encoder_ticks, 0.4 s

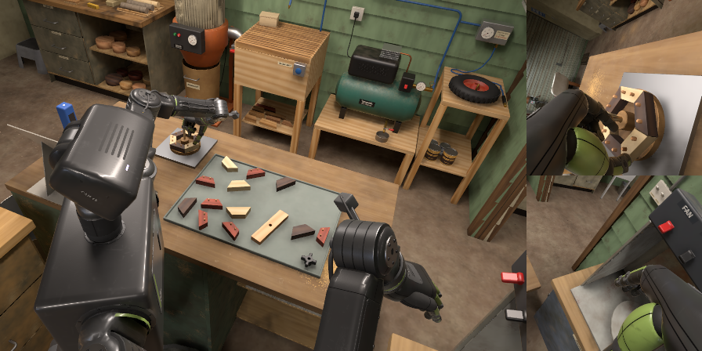R joints 114 46 -74 100 -98 98 -127, 490 -198 430, 0 0 -100, 100 0 0, 96, tips 15 -12 123, 21 106 124, 4 106 125, -13 107 122, -28 104 102. L joints 69 92 -93 69 58 -89 91, 191 758 86, -35 -8 -93, 40 -91 -7, 18, tips 15 -24 125, 15 -70 125, 7 -43 74, -10 -41 65, -22 -40 58. Torso joints 472. Base. Camera 185 -458 991, 18 72 -67, 98 -19 7
3345,2570,1204,3188,936,3161,598,96,15,-12,123,21,106,124,4,106,125,-13,107,122,-28,104,102,2832,3091,987,2828,2713,1037,3085,18,15,-24,125,15,-70,125,7,-43,74,-10,-41,65,-22,-40,58,472,0,0,2048

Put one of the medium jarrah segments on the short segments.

3345,2569,1204,3187,935,3161,598,96,15,-12,123,21,106,124,4,106,125,-13,107,122,-28,104,102,2854,3100,1053,3002,2607,1063,2960,20,15,-22,125,15,-71,125,7,-43,74,-10,-40,66,-21,-39,59,472,0,0,2048
